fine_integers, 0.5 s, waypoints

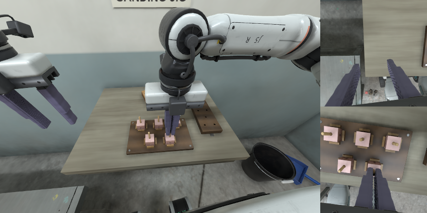R 333 -89 77, 0 0 -100, -13 -99 0, 5. L 389 218 138, 0 0 -100, 0 -100 0, 57. Base. Head -12 44. Camera 150 -17 370, 70 -15 -69, -21 -98 0
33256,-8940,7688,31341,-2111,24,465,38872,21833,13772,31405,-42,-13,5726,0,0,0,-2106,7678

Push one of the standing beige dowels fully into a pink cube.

32941,-8902,6623,31348,-2108,25,0,38885,21807,13787,31406,-43,-16,5726,-10,6,3,-2102,7678
